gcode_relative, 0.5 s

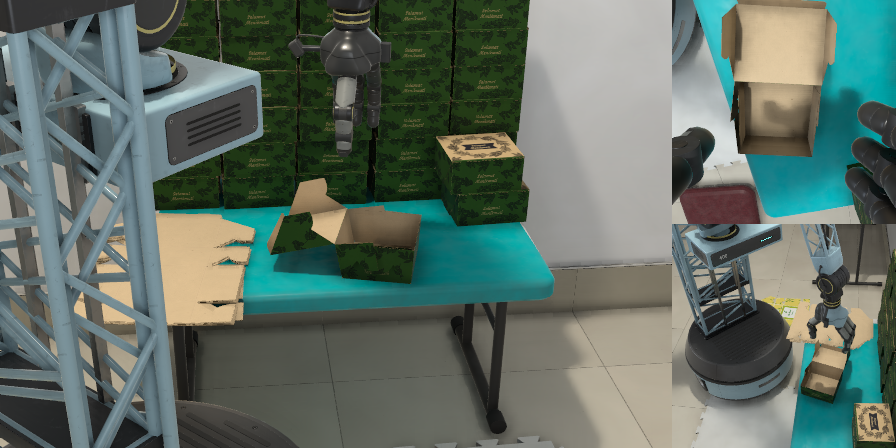R 623 124 649, 0 0 -100, 87 50 0, 110, tips 0 -68 176, 30 65 178, 0 65 178, -30 65 178. Camera -630 -864 1273, 69 56 -45, 63 -77 0

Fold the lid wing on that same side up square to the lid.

M2
